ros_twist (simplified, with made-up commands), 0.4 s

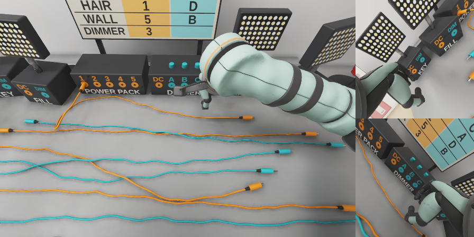R 560 -68 875, 0 -1 -100, 100 -1 0, 10, tips 15 23 91, 14 56 91, 5 36 63. L 555 594 886, 0 0 -100, -100 9 0, 11, tips 14 -23 90, 14 -56 91, 6 -37 62. Base. Head 0 34. Camera 242 1 1206, 61 0 -79, 0 -100 0

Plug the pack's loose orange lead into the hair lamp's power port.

right_twist: {linear: {x: 0.000, y: -0.001, z: 0.000}, angular: {x: 0.00, y: 0.00, z: 0.00}}
right_gripper: {position: 0.010}
right_thumb: {thumb_x: 0.000, thumb_y: 0.000, thumb_z: 0.000}
right_index: {index_x: 0.000, index_y: 0.000, index_z: 0.000}
right_middle: {middle_x: 0.000, middle_y: 0.000, middle_z: 0.000}
left_twist: {linear: {x: 0.000, y: -0.001, z: 0.001}, angular: {x: 0.00, y: 0.00, z: 0.00}}
left_gripper: {position: 0.011}
left_thumb: {thumb_x: 0.000, thumb_y: 0.000, thumb_z: 0.000}
left_index: {index_x: 0.000, index_y: 0.000, index_z: 0.000}
left_middle: {middle_x: 0.000, middle_y: 0.000, middle_z: 0.000}
cmd_vel: {linear: {x: -0.005, y: -0.262}, angular: {z: -0.012}}
head: {pan: 0.00, tilt: 0.00}
